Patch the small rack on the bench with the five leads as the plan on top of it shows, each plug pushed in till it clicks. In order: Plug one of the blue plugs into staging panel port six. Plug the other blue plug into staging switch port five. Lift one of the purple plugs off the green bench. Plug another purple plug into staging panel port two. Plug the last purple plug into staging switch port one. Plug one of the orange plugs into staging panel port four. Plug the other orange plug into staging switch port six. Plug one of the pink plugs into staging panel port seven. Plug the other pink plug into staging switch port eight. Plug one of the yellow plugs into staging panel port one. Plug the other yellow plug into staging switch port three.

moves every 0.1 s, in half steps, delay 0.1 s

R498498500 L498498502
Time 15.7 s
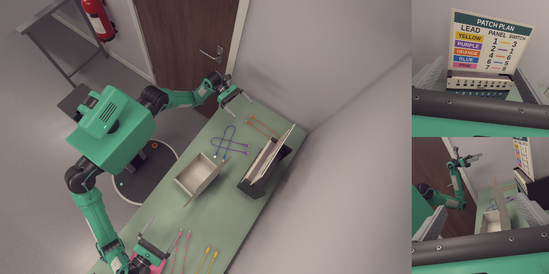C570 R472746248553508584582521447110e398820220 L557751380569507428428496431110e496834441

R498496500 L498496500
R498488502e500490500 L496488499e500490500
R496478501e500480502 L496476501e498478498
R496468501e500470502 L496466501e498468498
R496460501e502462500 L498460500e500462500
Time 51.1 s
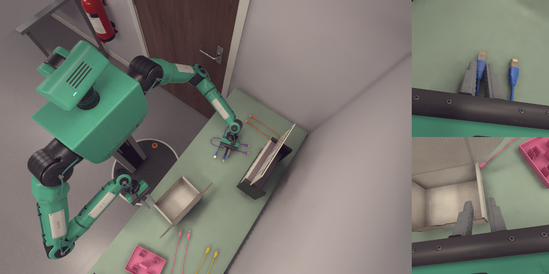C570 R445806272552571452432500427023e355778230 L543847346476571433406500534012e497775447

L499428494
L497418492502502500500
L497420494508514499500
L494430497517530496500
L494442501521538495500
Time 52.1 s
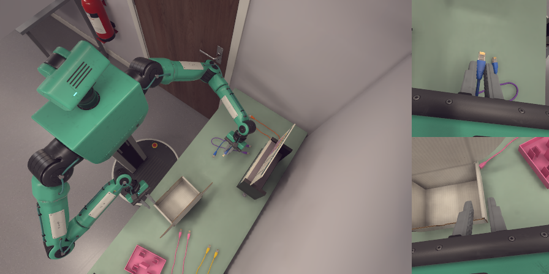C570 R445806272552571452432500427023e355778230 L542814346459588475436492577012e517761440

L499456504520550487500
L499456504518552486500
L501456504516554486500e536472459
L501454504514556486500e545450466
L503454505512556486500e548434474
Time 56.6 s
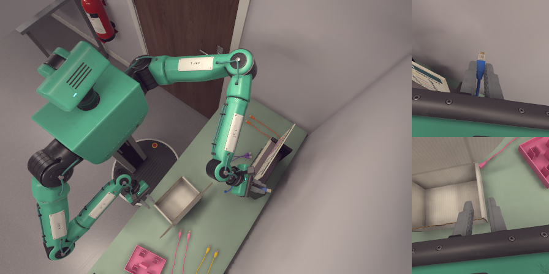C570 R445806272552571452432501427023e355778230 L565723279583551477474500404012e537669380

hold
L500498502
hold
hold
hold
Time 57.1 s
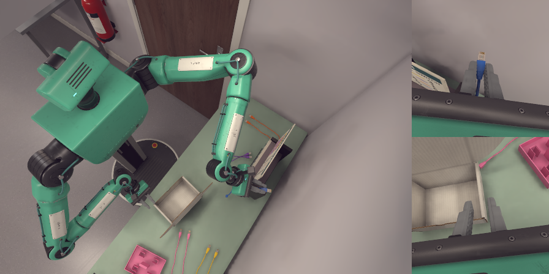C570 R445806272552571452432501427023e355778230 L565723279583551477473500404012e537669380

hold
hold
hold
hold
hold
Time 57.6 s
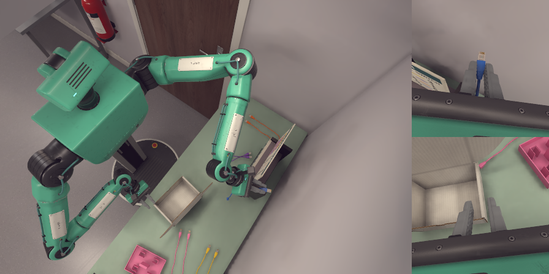C570 R445806272552571452432501427023e355778230 L565723279583551477473500404012e537669380

hold
hold
hold
hold
hold
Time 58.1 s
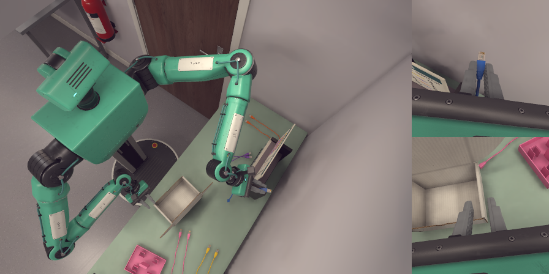C570 R445806272552571452432501427023e355778230 L565723279583551477473500404012e537669380

hold
hold
hold
hold
hold
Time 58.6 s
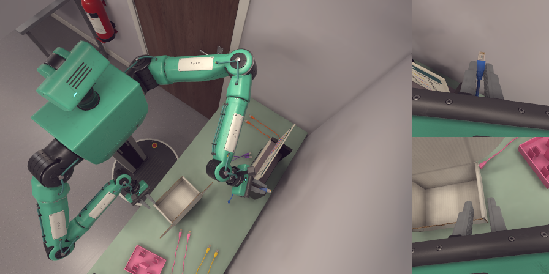C570 R445806272552571452432501427023e355778230 L565723279583551477473500404012e537669380

hold
hold
hold
hold
hold
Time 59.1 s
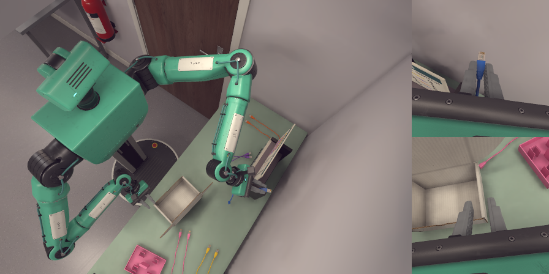C570 R445806272552571452432501427023e355778230 L565723279583551477473500404012e537669380

hold
hold
hold
hold
hold
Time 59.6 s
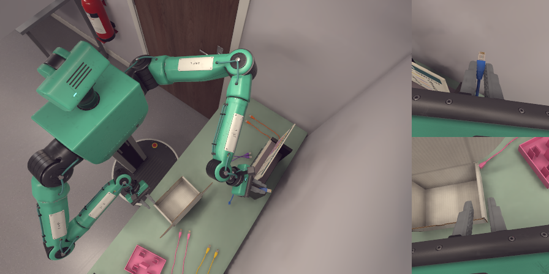C570 R445806272552571452432501427023e355778230 L565723279583551477473500404012e537669380

hold
hold
hold
L498498502e506516499
Le519550507
L498498502e527576512
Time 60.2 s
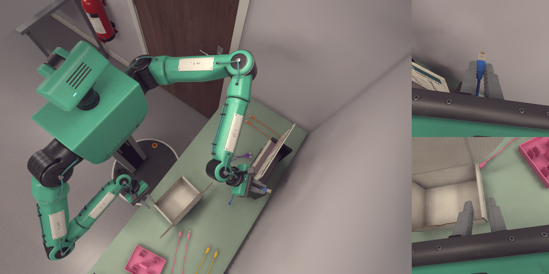C570 R445806272552571452432501427023e355778230 L564723279583551477473500404012e539673380

Le525586510
L500498502498502498500e520586505
L498498502e516588504
Le510588497
L498498502e505582493
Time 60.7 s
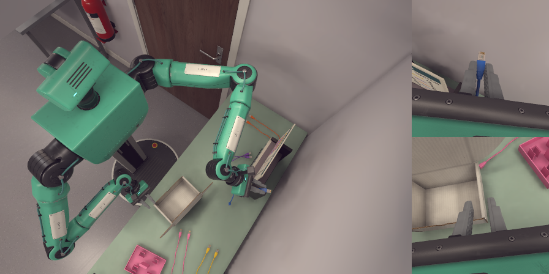C570 R445806272552571452432501427023e355778230 L565723279583550476473500404012e544697382

Le500582488
Le496586485
L496494499e492610483
Le487598480
Le483582477
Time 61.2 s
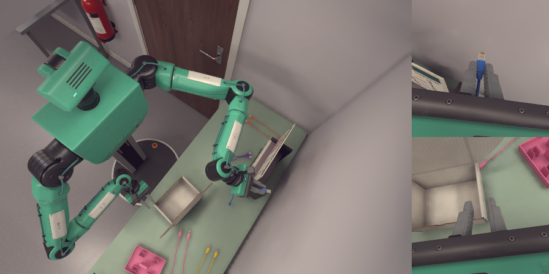C570 R445806272552571452432501427023e355778230 L565723279583551476473500404012e543719379

Le479582477
Le476576472
Le482548481
hold
hold
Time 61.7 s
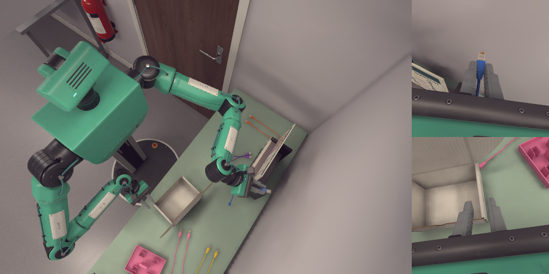C570 R445806272552571452432501427023e355778230 L565723279583550477473500404012e538735375

hold
hold
B498503505
B492511517
B483521532
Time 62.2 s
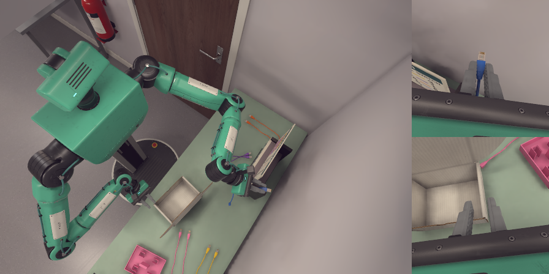C570 R447806274553571454434501425023e358778232 L566723284584550479475501403012e538734380

B475531546
B469538558
B465542566
B464543568
B465542566
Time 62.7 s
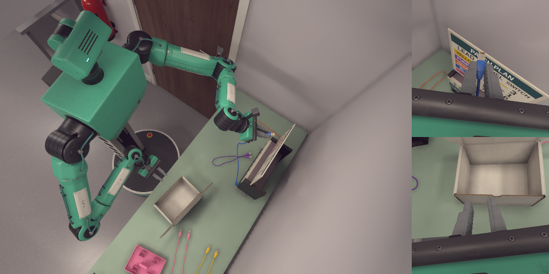C570 R461806321563571468454500411023e383778253 L575723360586550499500500400012e526734438

B468537560
B474531550
R499500494500500500500 B481523537
B489513521
hold
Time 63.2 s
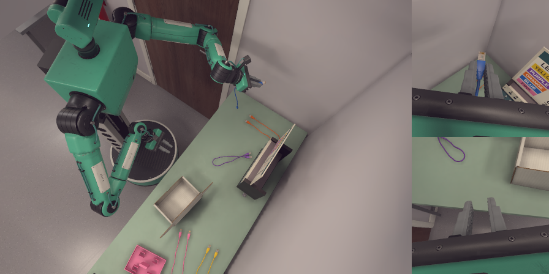C570 R464805347567570476467500406023e398778272 L570723402586550511513499401012e509734477

hold
hold
hold
hold
hold
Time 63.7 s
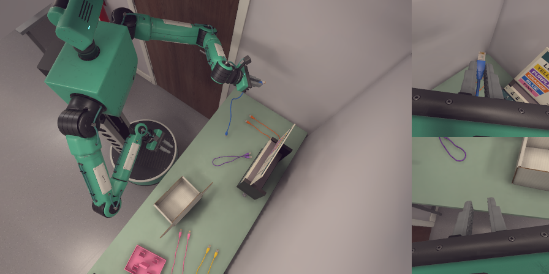C570 R464806346567571477467500406023e398778272 L571723401586550512514500401012e509734477

hold
hold
hold
hold
hold
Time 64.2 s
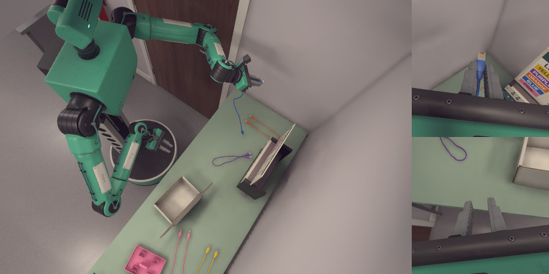C570 R464806346567571477467500406023e398778272 L571723401586550512514500401012e509734478

hold
hold
hold
hold
R500500502502502500500
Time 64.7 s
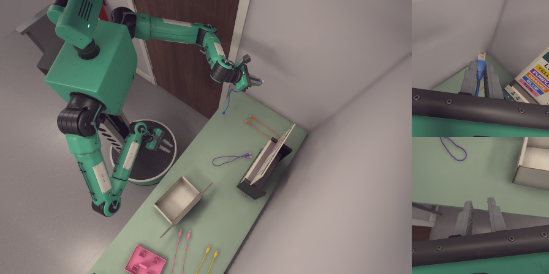C570 R464806346567571477467500406023e398778272 L571723401586550512514500401012e509734478

R503502505504504499500
R509504509511506495500e510500501
R514506512517512494500e518498502
R520508515521516495500e522500505
R526510518525518493500e523502507
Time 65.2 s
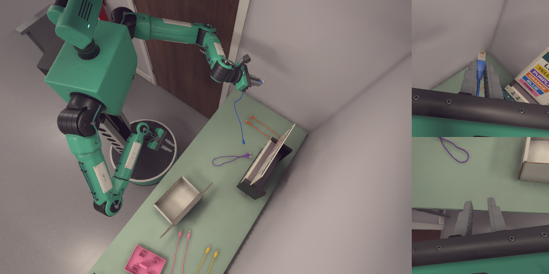C570 R468807348567571479459513410023e401778273 L571723401586550512514500401012e509734478

R533512521531522492500e527502508
R537512525538526491500e529500508
R541512526542530492500e533498511
R545514528546534492500e537498511
R548512531547536492500e539498511
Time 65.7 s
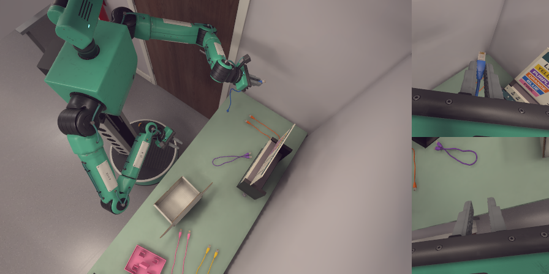C570 R479811355569572487440546435023e409779275 L571723401586550512514500401012e509734478

R552512531551536493500e541496512
R556510532555538494500e543496512
R556508532555540496500e543494512
R556504532557542498500e544492514
R556502532559542500500e544490514
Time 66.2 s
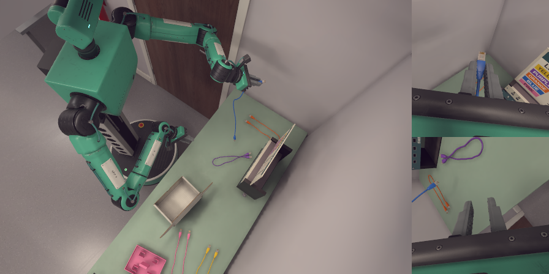C570 R495814363570572498428569492023e421778279 L571723401586550512514500401012e509734478

R556500532559542500500e544490514
R554496530556542502500e542488514
R552494529554540503500e542486514
R551492527552538503500e539486513
R547490525550536505500e537486513
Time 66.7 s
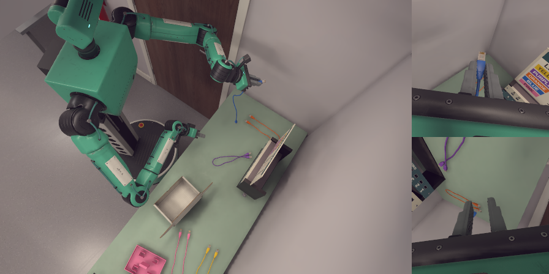C570 R512814372570571510438553558023e432775282 L571723401586550512514500401012e509734478

R543488524546532506500e535488513
R539490522542530506500e531488510
R534490519536526505500e527488510
R528488516530522504500e521490509
R523490511526518504500e517490506
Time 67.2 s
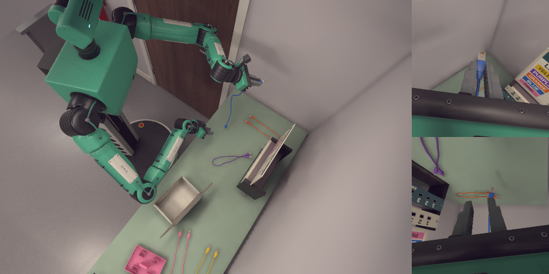C570 R522812376570570516454526585023e439772285 L571723401586550512514500401012e509734478

R515492508520514503500e514492504
R509494507514508502500e512494504
R505494505506504501500
R500496502502502500500
R498498500
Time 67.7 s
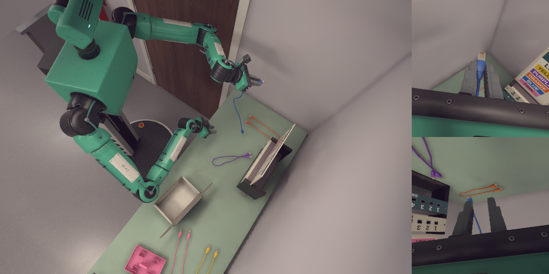C570 R525810378570569519460516590023e442771286 L571723401586550512514500401012e509734478

hold
hold
hold
hold
hold
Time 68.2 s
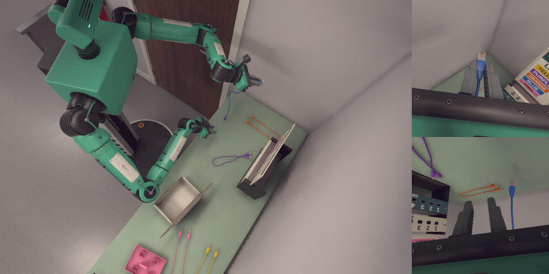C570 R525810378570569519460516590023e441771286 L571723401586550512514500401012e509734478

R498498502e497506504
Re478528515
Re460548527
Re453556534
Re452554540
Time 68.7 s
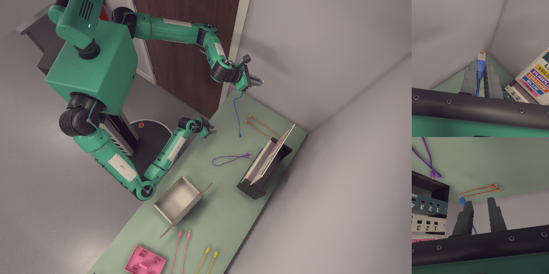C570 R525810378570569519460516590023e434780291 L571723401586550512514500401012e509734478

Re451552546
Re451550550
Re452548554
Re456542556
Re473526537
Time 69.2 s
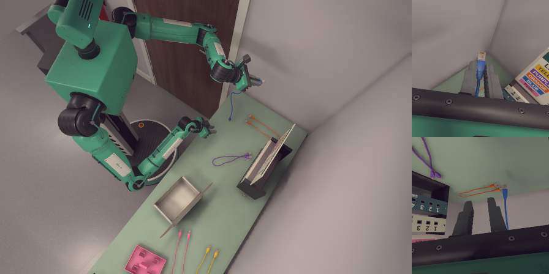C570 R525810378570569519460516590023e421793305 L571723401586550512514500401012e509734478

hold
hold
R498498500
hold
hold
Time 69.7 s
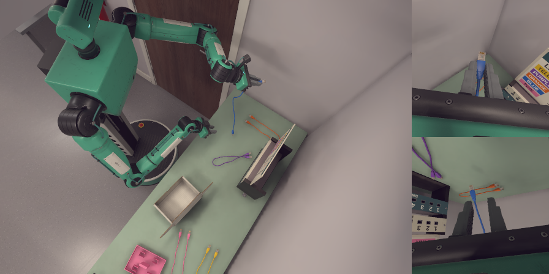C570 R525810378570569519460516590023e420794307 L571723401586550512514500401012e509734478

hold
hold
hold
hold
hold
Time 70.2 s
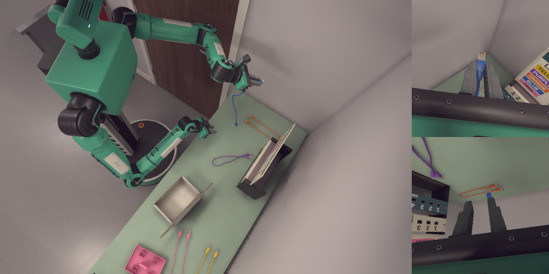C570 R525810378570569518460516590023e420794307 L571723401586550512514500401012e509734478

hold
hold
hold
hold
hold
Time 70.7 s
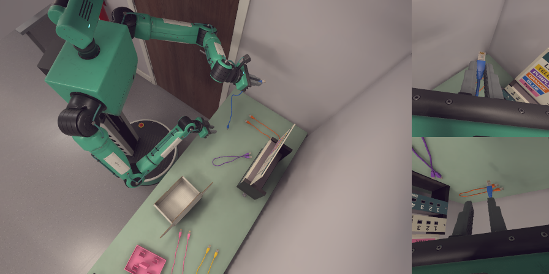C570 R525810378570569518460516590023e420794307 L571723401586550512514500401012e509734478

hold
hold
hold
hold
hold
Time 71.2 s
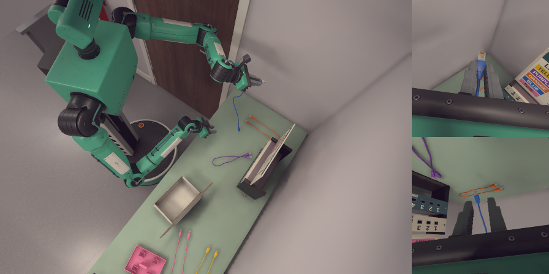C570 R525810378570569518460516590023e420794307 L571723401586550512514500401012e509734478

hold
hold
hold
hold
hold
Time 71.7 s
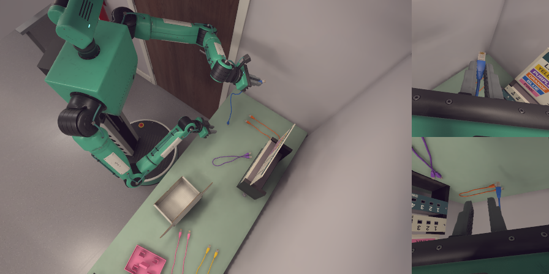C570 R525810378570569518460516590023e420794307 L571723401586550512514500401012e509734478

hold
hold
hold
hold
hold
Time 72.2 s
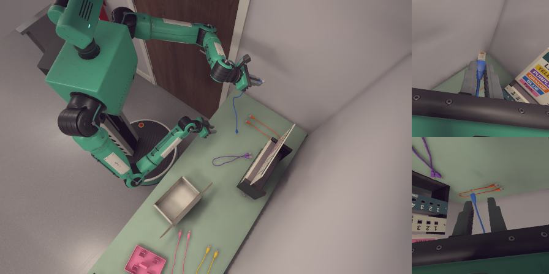C570 R525810378570569518460516590023e420794307 L571723401586550512514500401012e509734478

hold
hold
hold
hold
hold
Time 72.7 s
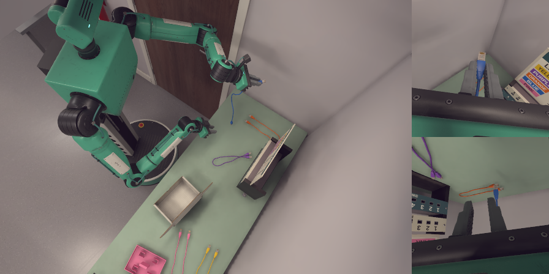C570 R525810378570569518460516590023e420794307 L571723401586550512514500401012e509734478

hold
hold
hold
hold
hold
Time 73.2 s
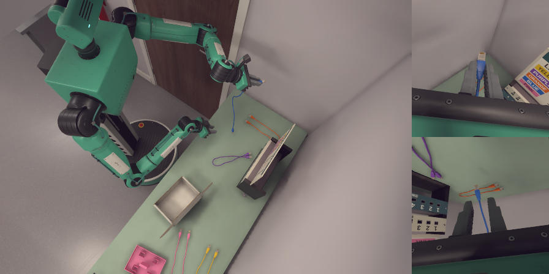C570 R525810378570569518460516590023e420794307 L571723401586550512514500401012e509734478

hold
hold
hold
hold
hold
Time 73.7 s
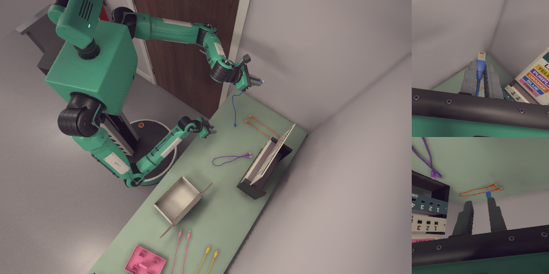C570 R525810378570569518460516590023e420794307 L571723401586550512514500401012e509734478

hold
hold
hold
hold
hold
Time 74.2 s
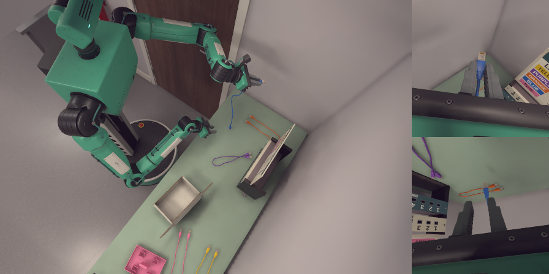C570 R525810378570569518460516590023e420794307 L571723401586550512514500401012e509734478

hold
hold
hold
hold
hold
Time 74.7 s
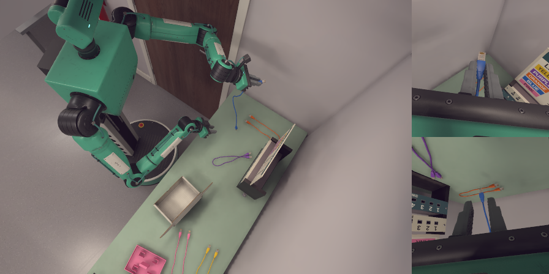C570 R525810378570569518460516590023e420794307 L571723401586550512514500401012e509734478

hold
hold
hold
hold
hold
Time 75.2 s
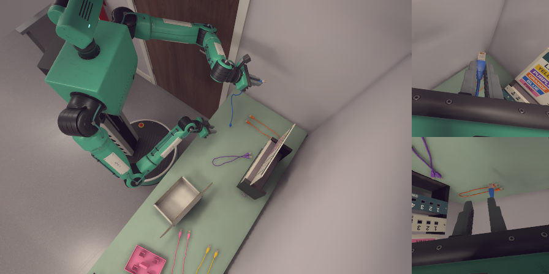C570 R525810378570569518460516590023e420794307 L571723401586550512514500401012e509734478

hold
hold
hold
hold
hold
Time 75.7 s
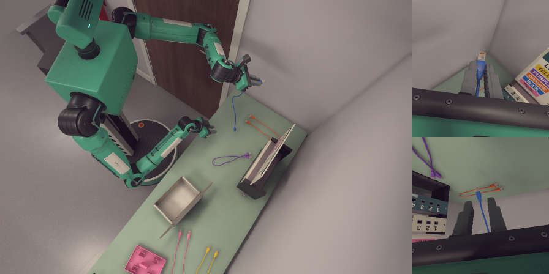C570 R525810378570569518460516590023e420794307 L571723401586550512514500401012e509734478

hold
hold
hold
hold
hold
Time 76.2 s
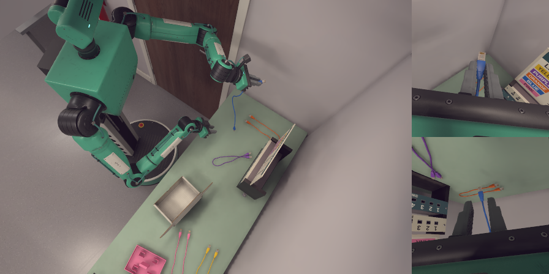C570 R525810378570569518460516590023e420794307 L571723401586550512514500401012e509734478

hold
hold
hold
hold
hold
